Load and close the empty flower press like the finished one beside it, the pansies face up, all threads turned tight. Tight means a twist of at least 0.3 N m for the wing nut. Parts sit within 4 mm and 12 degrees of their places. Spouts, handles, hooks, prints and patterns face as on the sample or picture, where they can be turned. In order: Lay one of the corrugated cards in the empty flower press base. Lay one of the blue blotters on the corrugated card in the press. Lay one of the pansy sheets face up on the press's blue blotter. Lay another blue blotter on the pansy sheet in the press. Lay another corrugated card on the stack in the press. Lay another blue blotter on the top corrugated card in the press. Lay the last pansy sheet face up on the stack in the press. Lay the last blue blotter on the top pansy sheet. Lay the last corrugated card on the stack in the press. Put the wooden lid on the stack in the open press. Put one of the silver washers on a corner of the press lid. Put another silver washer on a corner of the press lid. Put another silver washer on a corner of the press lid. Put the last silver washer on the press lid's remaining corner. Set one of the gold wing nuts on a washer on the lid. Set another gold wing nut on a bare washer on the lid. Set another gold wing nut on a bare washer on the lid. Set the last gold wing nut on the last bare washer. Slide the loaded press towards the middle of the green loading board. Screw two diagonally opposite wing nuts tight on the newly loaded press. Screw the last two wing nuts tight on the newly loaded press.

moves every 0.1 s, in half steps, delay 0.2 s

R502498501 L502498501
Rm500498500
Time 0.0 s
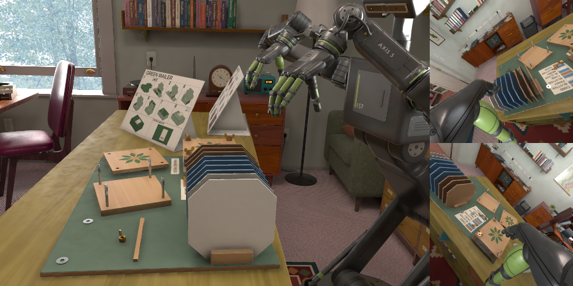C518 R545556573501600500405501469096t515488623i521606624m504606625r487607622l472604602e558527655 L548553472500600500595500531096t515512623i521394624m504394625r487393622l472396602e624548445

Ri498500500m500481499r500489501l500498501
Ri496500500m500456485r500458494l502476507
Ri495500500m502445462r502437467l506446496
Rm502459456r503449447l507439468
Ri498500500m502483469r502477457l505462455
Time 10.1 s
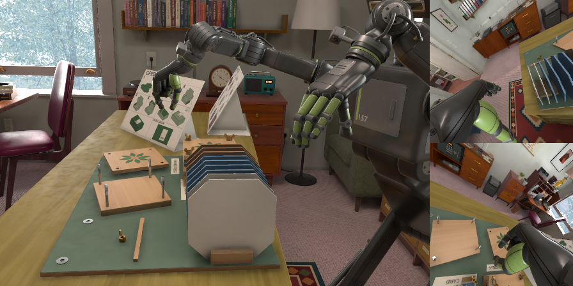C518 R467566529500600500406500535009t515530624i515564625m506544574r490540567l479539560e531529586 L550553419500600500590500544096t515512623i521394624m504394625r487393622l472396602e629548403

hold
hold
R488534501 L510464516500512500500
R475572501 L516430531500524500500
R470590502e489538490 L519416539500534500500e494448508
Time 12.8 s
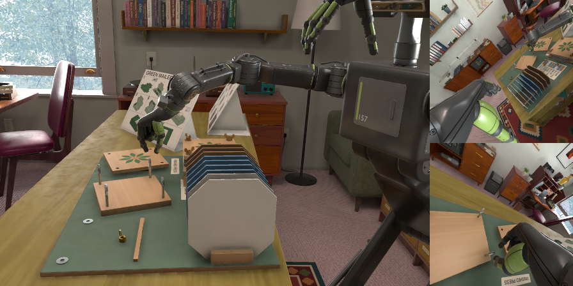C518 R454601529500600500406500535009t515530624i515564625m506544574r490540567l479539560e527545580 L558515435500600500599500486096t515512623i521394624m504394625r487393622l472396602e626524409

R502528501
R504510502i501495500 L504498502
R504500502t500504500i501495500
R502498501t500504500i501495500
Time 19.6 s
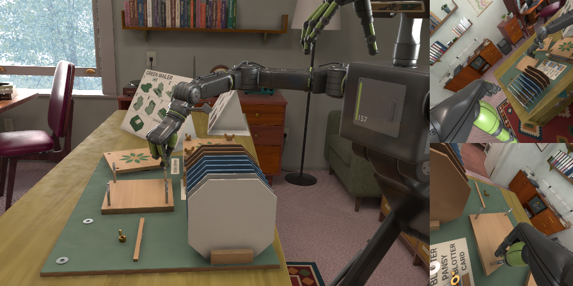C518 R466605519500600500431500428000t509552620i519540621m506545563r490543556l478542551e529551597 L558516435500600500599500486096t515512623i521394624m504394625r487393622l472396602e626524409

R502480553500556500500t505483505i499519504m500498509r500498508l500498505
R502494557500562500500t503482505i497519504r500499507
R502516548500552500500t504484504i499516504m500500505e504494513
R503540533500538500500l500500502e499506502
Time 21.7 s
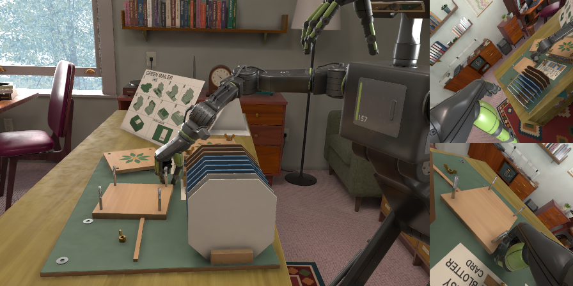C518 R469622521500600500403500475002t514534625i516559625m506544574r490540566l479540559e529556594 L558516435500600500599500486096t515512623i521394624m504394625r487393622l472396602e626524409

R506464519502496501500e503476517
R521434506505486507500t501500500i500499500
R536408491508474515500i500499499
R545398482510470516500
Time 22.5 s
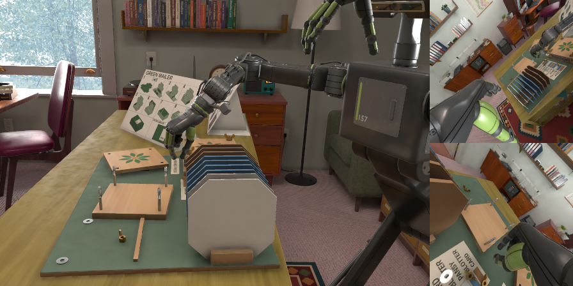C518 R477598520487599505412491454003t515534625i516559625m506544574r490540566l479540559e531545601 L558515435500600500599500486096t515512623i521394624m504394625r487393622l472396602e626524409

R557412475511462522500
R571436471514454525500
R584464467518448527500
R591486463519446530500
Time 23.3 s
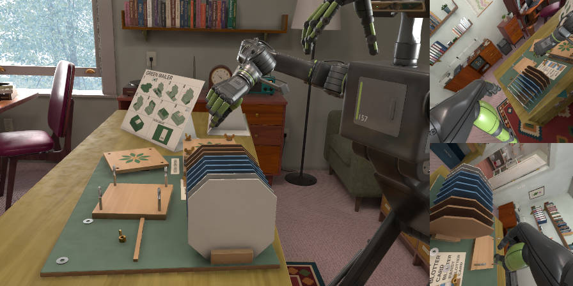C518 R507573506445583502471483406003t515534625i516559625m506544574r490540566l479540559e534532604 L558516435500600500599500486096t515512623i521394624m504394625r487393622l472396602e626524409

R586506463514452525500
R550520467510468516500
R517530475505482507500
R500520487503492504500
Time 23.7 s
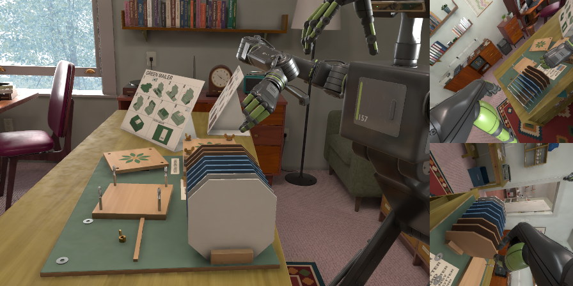C518 R525573497431571487510493401003t515534625i516559625m506544574r490540566l479540559e533531599 L558516435500600500599500486096t515512623i521394624m504394625r487393622l472396602e626524409

hold
R501498503
hold
R500500500
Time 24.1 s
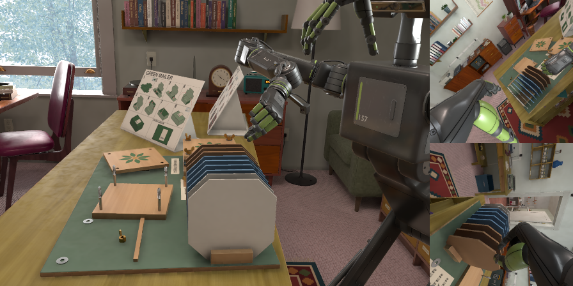C518 R525577494429569485516495401003t515534625i516559625m506544574r490540566l479540559e532533597 L558516435500600500599500486096t515512623i521394624m504394625r487393622l472396602e626524409

R489512495498502499500e497502496
R478524491
R472526493
R478522495t500506500i500496501
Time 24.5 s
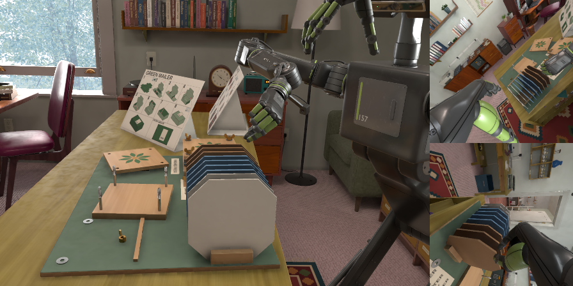C518 R523579494430570485515494401003t515534625i516559625m506544574r490540566l479540559e531534596 L558516435500600500599500486096t515512623i521394624m504394625r487393622l472396602e626524409

R487512500
R495502502500500500500t500506500i501494500
Rt500503499i501495499
Rt501511496i502487496m500500499r500500499l500500499
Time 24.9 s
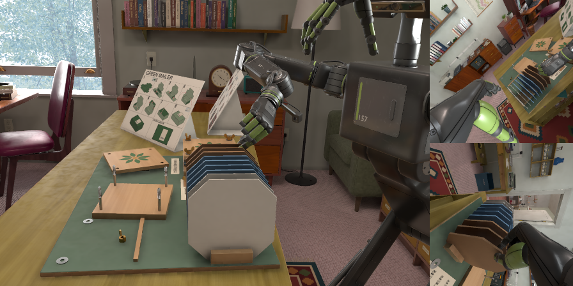C518 R519583493430570485515494401000t515538625i516557626m506544574r490540566l479540559e531536596 L558516435500600500599500486096t515512623i521394624m504394625r487393622l472396602e626524409

R502500501t502520491i504479491m500500497r500500497l500500497
Rt503525489i505475488l501500497
R500492500m500500497r500500497
R493470501500500504500t503525489m500500497r500500497l501501498
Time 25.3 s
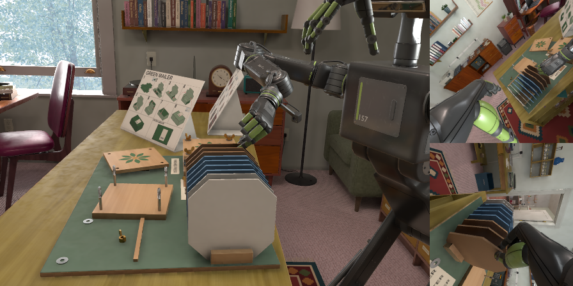C518 R519584493430570485515494401000t515540624i516554626m506544573r490540565l478540558e531536596 L558516435500600500599500486096t515512623i521394624m504394625r487393622l472396602e626524409

R482446500499500511500m500500497l500500498
R467438499498500517500m500500497r500500497l500500498
R447442498498500521500m500500497r500500497l500500498
R424458495499500524500
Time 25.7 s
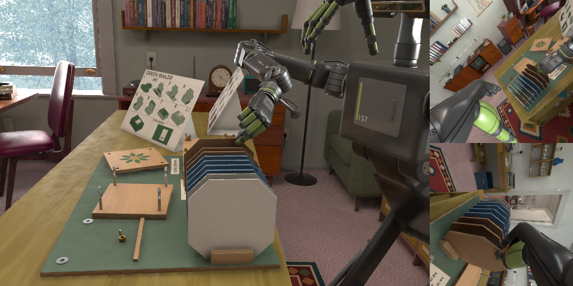C518 R517578492427567485515495401000t515540624i516553626m506544569r490540561l479540555e532533596 L558516435500600500599500486096t515512623i521394624m504394625r487393622l472396602e626524409

R409470494499500529500m500500497r500501498l500501498e499500497
R406480495502496530500e497506496
R415486499507490530500e499502497
R438498507516484526500m500501498r499501499l500501499
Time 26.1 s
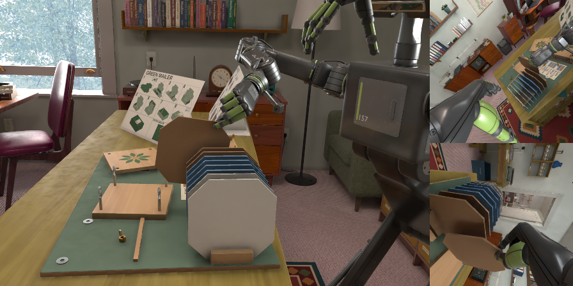C518 R501568491417553485516496401000t515540624i516553626m506544566r491540558l479540553e532532597 L558516435500600500599500486096t515512623i521394624m504394625r487393622l472396602e626524409

R461504511526480524500
R478510513531478523500
R488512514532478521500r500501499
R490514515533478519500
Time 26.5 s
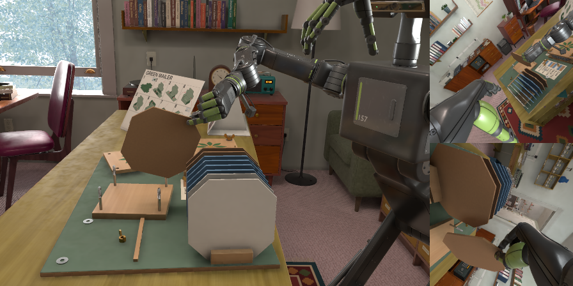C518 R485567492409536480527516405000t515540624i516553626m506545563r490542557l478542551e533528597 L558516435500600500599500486096t515512623i521394624m504394625r487393622l472396602e626524409

R490516515534478517500
R490514515534478517500e512462486
R490514515533478519500e508476488
R489514517533478519500e506484492
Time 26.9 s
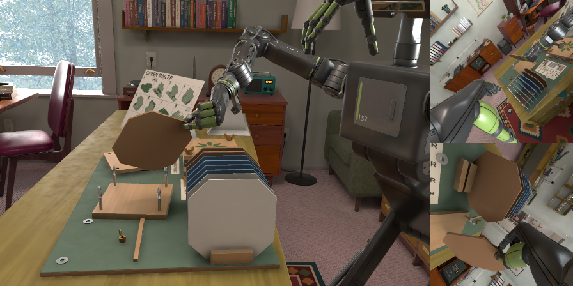C518 R483570494408530473537539416000t515540624i516553626m506545563r490542556l478542551e535521596 L558516435500600500599500486096t515512623i521394624m504394625r487393622l472396602e626524409

R489514517533478519500e503492495
R490512515534476517500e497502496
R490514515534476517500e494512499
R492514516533476519500e491522504
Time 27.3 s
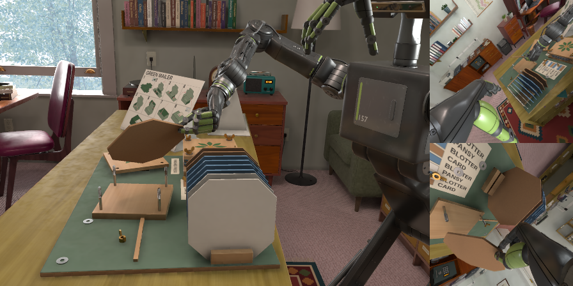C518 R480573497410524465542563435000t515540624i516553626m506545563r490542556l478542551e537518594 L558516435500600500599500486096t515512623i521394624m504394625r487393622l472396602e626524409

R490512515533478519500e488528505
R490512515533478519500e487530503
R489514517533476519500e492520498
R489512517533476519500
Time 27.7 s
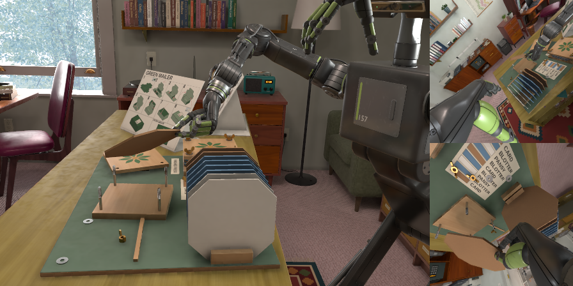C518 R478577499414522455542582460000t515540624i516553626m506545563r490542556l478542551e535522595 L558516435500600500599500486096t515512623i521394624m504394625r487393622l472396602e626524409

R490510515533478519500
R489510512533478519500e493510492
R488512514533478519500e492514494
R487514516533478519500
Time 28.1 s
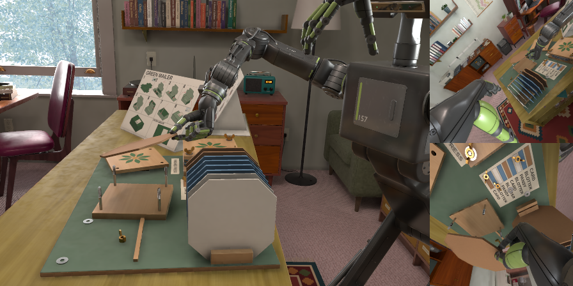C518 R475580503420523445532594493000t515540624i516553626m506545563r490542556l478542551e534525594 L558516435500600500599500486096t515512623i521394624m504394625r487393622l472396602e626524409

R490512515533478519500
R490512515533478519500
R490516515531480518500e493516492
R492530512525484513500
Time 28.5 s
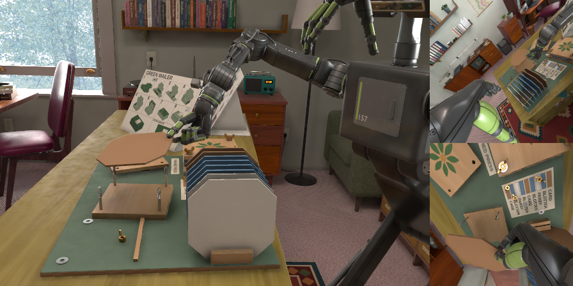C518 R473583505425526439520596517000t515540624i516553626m506545563r490542556l478542551e533525593 L558516435500600500599500486096t515512623i521394624m504394625r487393622l472396602e626524409

R494540508516490508500
R498526504508494506500
hold
hold
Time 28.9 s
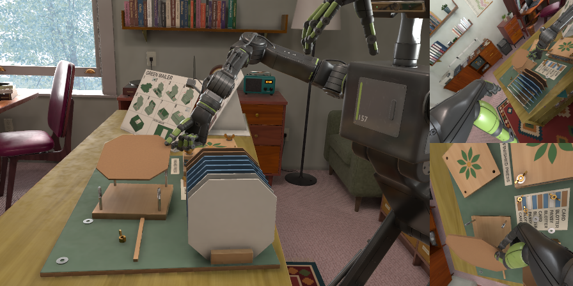C518 R471590507430531435507593537000t515540624i516553626m506545563r490542556l478542551e532528592 L558516435500600500599500486096t515512623i521394624m504394625r487393622l472396602e626524409

hold
R501526498498502499500
R499554497
R499566497e486546488
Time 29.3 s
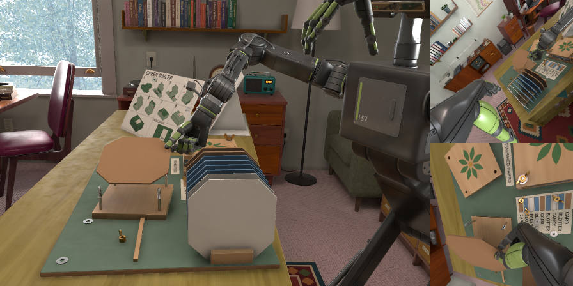C518 R471591507431531435505592538000t515540624i516553626m506545563r490542556l478542551e532529592 L558516435500600500599500486096t515512623i521394624m504394625r487393622l472396602e626524409

R500560500498502499500e488548496
R501554503497502496500e491540495
R501546503496502491500
R501538503493502483500
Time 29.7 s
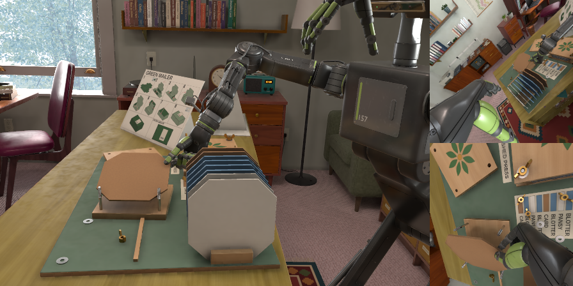C518 R470606507430531436507593537000t515540624i516553626m506545563r490542556l478542551e529539589 L558516435500600500599500486096t515512623i521394624m504394625r487393622l472396602e626524409

R501530503489504477500t505525489r500501500
R500528504489504474500
R501524503488502476500t503519493i503482493
R501512503492502485500t501506498i501493498
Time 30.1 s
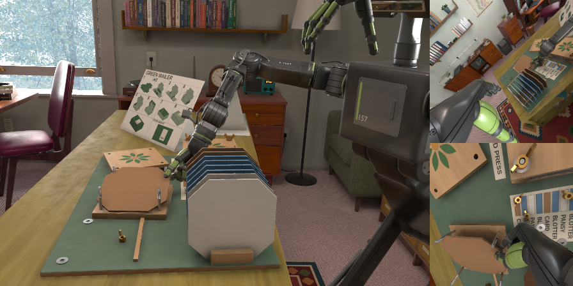C518 R470613507432536435518593532000t515540624i516554626m506545563r490542556l478542551e528542589 L558516435500600500599500486096t515512623i521394624m504394625r487393622l472396602e626524409

R502498501t499498500i499500499r500499500
R506494501t499495500i497501499
R513498500503500499500t500494500i499503499
R518502500505500496500t500496500i499503500
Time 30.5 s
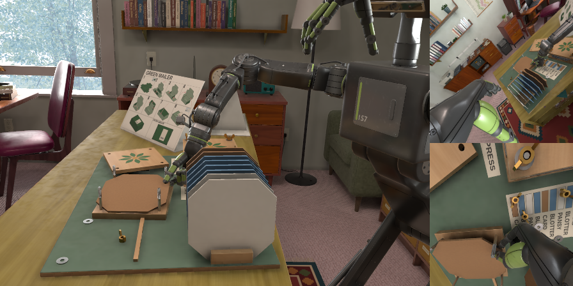C518 R470617507436539434530592526000t515539624i517556626m506545563r490542556l478542551e528545590 L558516435500600500599500486096t515512623i521394624m504394625r487393622l472396602e626524409

R522502500508500493500t500498500
R525500499510500489500i499501500
R526500497512500486500
R517498497
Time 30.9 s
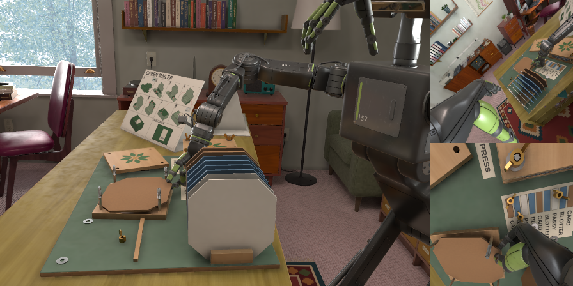C518 R473617507437544436532590529003t515534624i516559626m506545563r490542556l478542551e528544590 L558516435500600500599500486096t515512623i521394624m504394625r487393622l472396602e626524409

R507498499504498497500i500501500m500499505r500498503l501498502
Rm500499504r500498506l501497503
R501498503500500500500m500499508l500499504
Rl500499503
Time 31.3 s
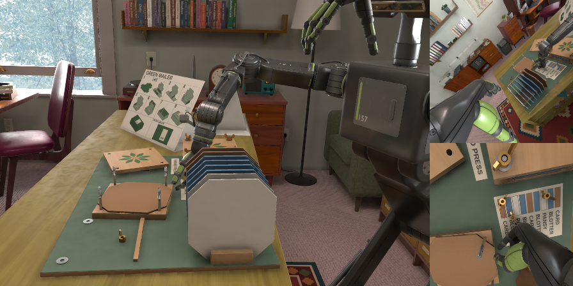C518 R476618507440551438538586535002t515535624i516559626m507544565r490541558l479540552e528543588 L558516435500600500599500486096t515512623i521394624m504394625r487393622l472396602e626524409

Rm500501504r500500502
R511476496495508497500m500500502r500500502l500500502
R525440486485520490500m500500502r500500502l500500502e505470507
R535412480479530485500r500500502
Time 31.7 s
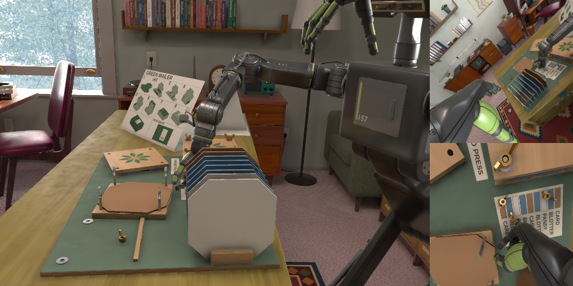C518 R477618507440551438538586534002t515535624i516560626m507544572r490540563l479539556e528543588 L558516435500600500599500486096t515512623i521394624m504394625r487393622l472396602e626524409

R538406479477532484500m500500502r500500502l500500502
R539406477477532484500
R537406476477532484500l501500502e510462507
R537406476477534484500e512458506
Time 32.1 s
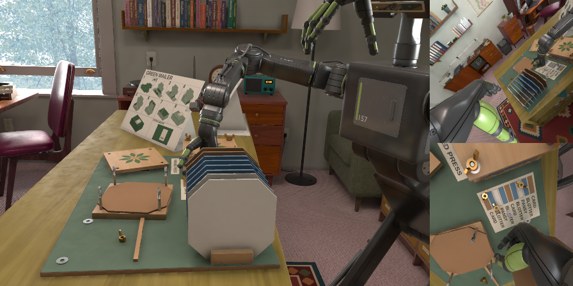C518 R482602503434549443551585514002t515535624i516560626m507543573r490540565l478539558e530536591 L558516435500600500599500486096t515512623i521394624m504394625r487393622l472396602e626524409

R539406477475534483500e512462504
R542418474472536481500e512468504
R545436473470542480500
R547460470468546479500
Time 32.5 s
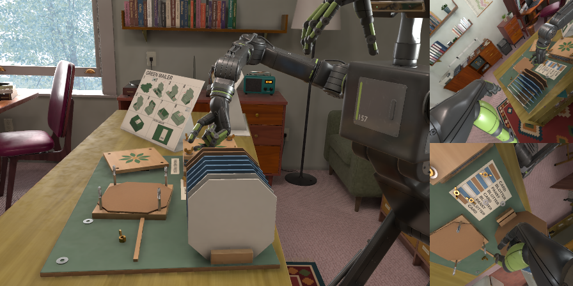C518 R490582498427549453561578485002t515535624i516560626m507543574r490540566l479539560e532528592 L558516435500600500599500486096t515512623i521394624m504394625r487393622l472396602e626524409

R548480468466546478500
R547492470465546476500
R546496472467546477500
R546498472466546478500
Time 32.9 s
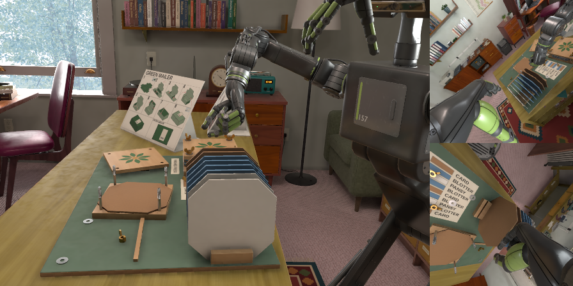C518 R499573492421551466561560449002t515535624i516560626m507543574r490540566l479539560e534523592 L558516435500600500599500486096t515512623i521394624m504394625r487393622l472396602e626524409

R547496470466546478500
R552496468464546477500
R560498461465546476500
R569498457469542477500
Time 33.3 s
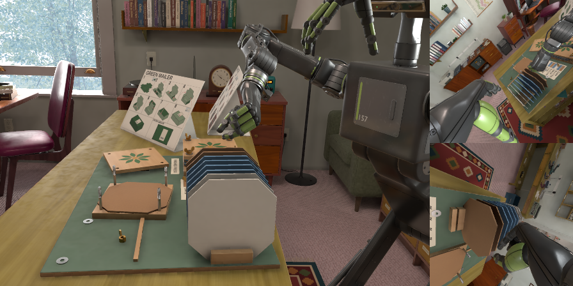C518 R510572485421559481543531415002t515535624i516560626m507543574r490540566l479539560e534521586 L558516435500600500599500486096t515512623i521394624m504394625r487393622l472396602e626524409

R579496450472538481500e497500427
R565504452478530486500
R533522461485520490500
R507526477490512493500
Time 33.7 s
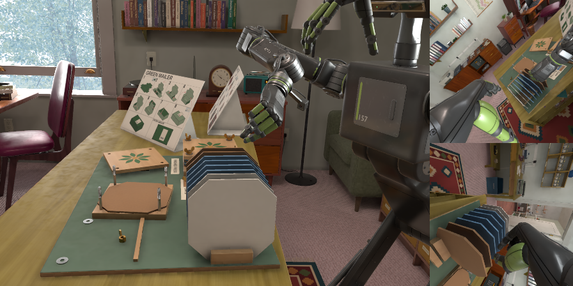C518 R526573475427567490519506402002t515535624i516560626m507543574r490540566l479539560e533522572 L558516435500600500599500486096t515512623i521394624m504394625r487393622l472396602e626524409

hold
hold
R500498504
hold
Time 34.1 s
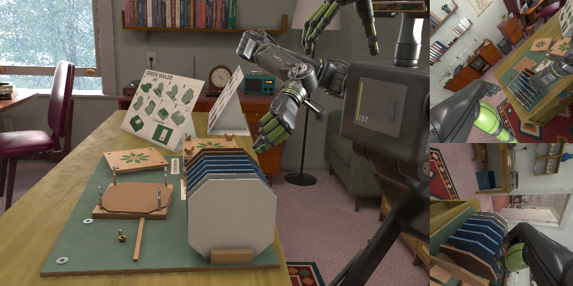C518 R528577471429570492511499401002t515535624i516560626m507543574r490540566l479539560e532525568 L558516435500600500599500486096t515512623i521394624m504394625r487393622l472396602e626524409

R497502501
R491510500
R484516501500502500500
R481516502
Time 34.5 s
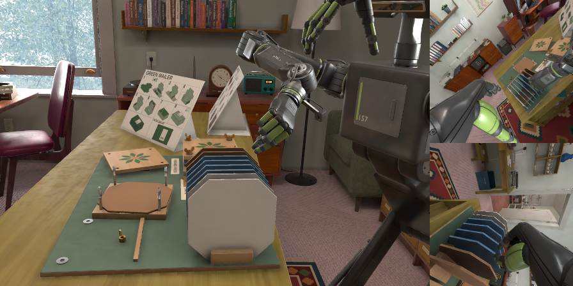C518 R527577471429570491512500401002t515535624i516560626m507543574r490540566l479539560e531526568 L558516435500600500599500486096t515512623i521394624m504394625r487393622l472396602e626524409

R481516502
R479518501
R482516500t500504500i501494500
R491508500
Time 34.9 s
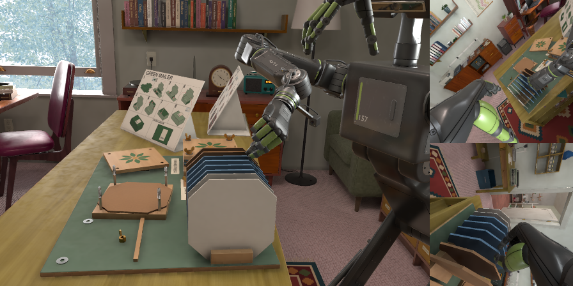C518 R524581470429570492511500401002t515535624i516560626m507543574r490540566l479539560e531528568 L558516435500600500599500486096t515512623i521394624m504394625r487393622l472396602e626524409

R499502502t500504500i501494499
Rt499504500i500495499
Rt500507498i501491497m500500499l500500499
Rt502516494i503483493m500500497r500500497l500500497
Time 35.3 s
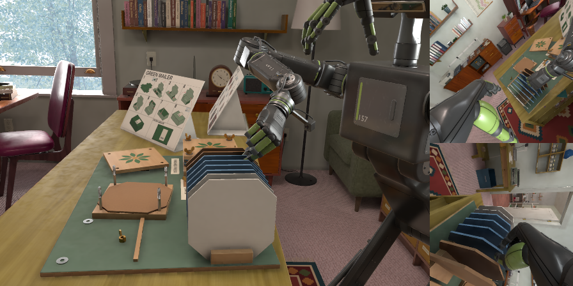C518 R521584470429570492511500401000t515537625i517555626m507543574r490540566l479539560e530531568 L558516435500600500599500486096t515512623i521394624m504394625r487393622l472396602e626524409

Rt503523489i505476488
R498482504499500502500i504477489m500500497r500500497l501500497
R492456503500500504500t503523490i504477489m500500497r500500497l501501497e508470506
R488438501500500509500m500500497
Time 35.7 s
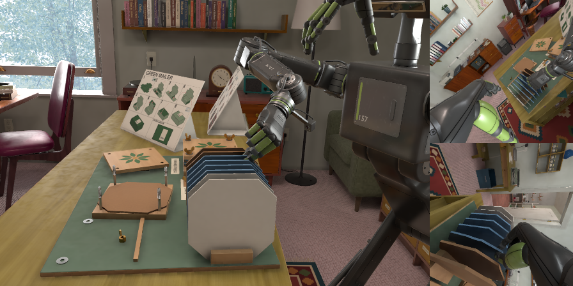C518 R521584470429570492511500401000t515539624i517553625m507544572r490540564l479539557e530531568 L558516435500600500599500486096t515512623i521394624m504394625r487393622l472396602e626524409

R487432500499500511500m500500497r500500497l500500498
R478436500499500515500m500500497r500500497l500500498
R460444500497500523500
R443458498495500531500m500500497r499501498l500501498
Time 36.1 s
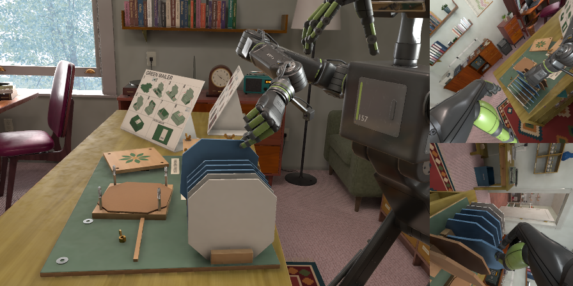C518 R518571469424565492511500401000t515539624i516553625m507544568r491540560l479540554e532523570 L558516435500600500599500486096t515512623i521394624m504394625r487393622l472396602e626524409

R434472498497500537500
R432484497496500538500e495514497
R432488497496498538500t504523490m500501498r500501499l500501499e495516497
R436492503503496538500e492520503
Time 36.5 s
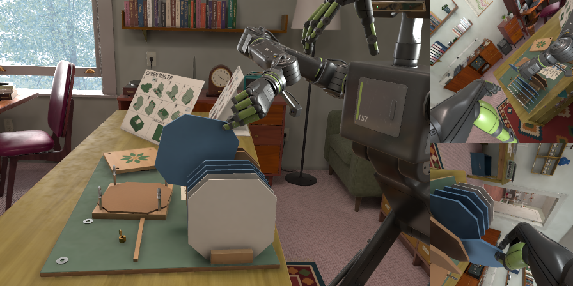C518 R507563469413548491511500401000t515539624i516553625m507544565r490540558l479541552e532523570 L558516435500600500599500486096t515512623i521394624m504394625r487393622l472396602e626524409

R443496511510492537500e493518510
R452502518518488531500r500502499e497506519
R464510527527484527500e502494523
R475512532534480522500e506480528
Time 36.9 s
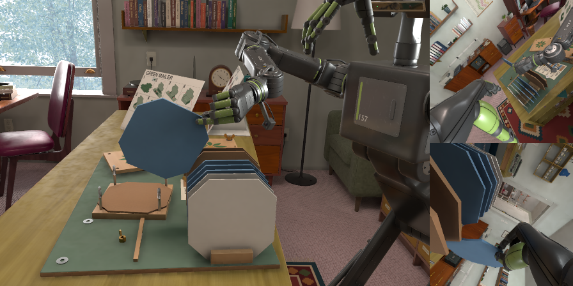C518 R492560468403523488513506401000t515539624i516553625m507545563r490541557l478541551e531526571 L558516435500600500599500486096t515512623i521394624m504394625r487393622l472396602e626524409

R482514536536480518500e511470528
R486516536537482516500
R486516536537482515500
R486514536537482515500
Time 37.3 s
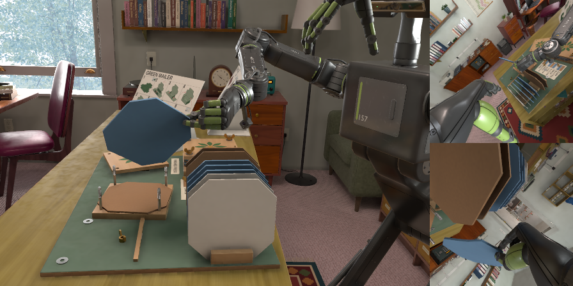C518 R485563475403509477524535409000t515539624i516553625m507545563r490543556l478542551e533521578 L558516435500600500599500486096t515512623i521394624m504394625r487393622l472396602e626524409

R486514536537482515500e514472512
R487516534537482515500e511482510
R485516535537480515500e512478506
R486514536537480515500e516472499
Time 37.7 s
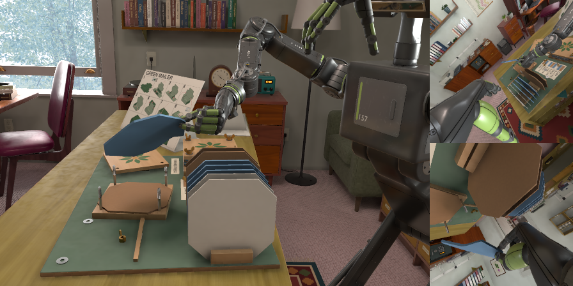C518 R482567482406506466530561427000t515539624i516553625m507545563r490543556l478542551e536514581 L558516435500600500599500486096t515512623i521394624m504394625r487393622l472396602e626524409

R487512534537482516500e520466492
R487514534538482517500e522464482
R485514535538482517500e519472485
R485514535539482515500e508490497
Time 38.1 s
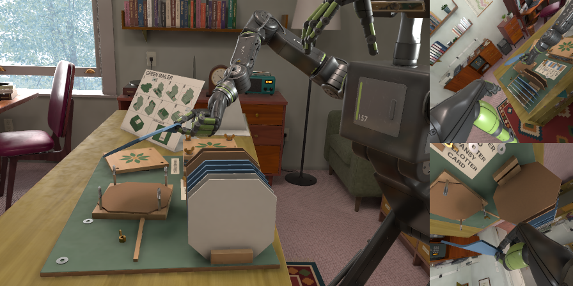C518 R479571488411506454531582451000t515539624i516553625m507545563r490543556l478542551e540508581 L558516435500600500599500486096t515512623i521394624m504394625r487393622l472396602e626524409

R487514534537482515500e499502506
R486514536537480515500e497504510
R487514534539480515500e495508509
R487514534538480517500e490516515
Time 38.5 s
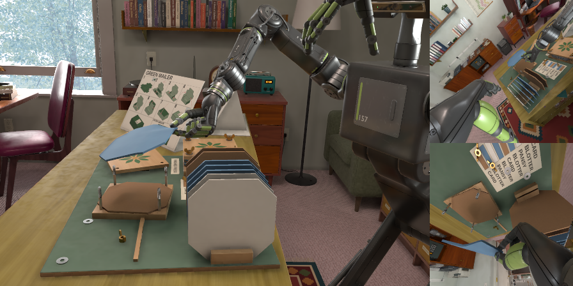C518 R476574494417509445526594476000t515539624i516553625m507545563r490543556l478542551e541507581 L558516435500600500599500486096t515512623i521394624m504394625r487393622l472396602e626524409

R488514532538480517500e486524520
R485514533539482515500t505524490e485530521
R485514533537482515500e486532520
R488524528533484515500e483534516
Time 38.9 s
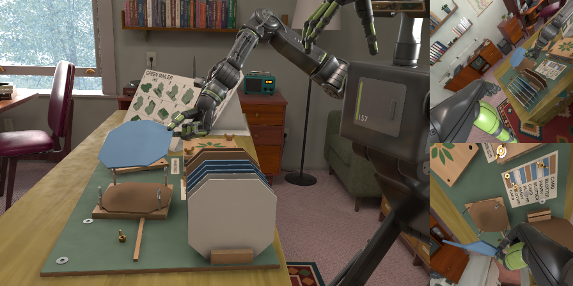C518 R473578502425517436514598511000t515539624i516553625m507545563r490543556l478542551e539511586 L558516435500600500599500486096t515512623i521394624m504394625r487393622l472396602e626524409

R492538521523488512500e482536509
R496536512514492507500e485530503
R502518505
hold
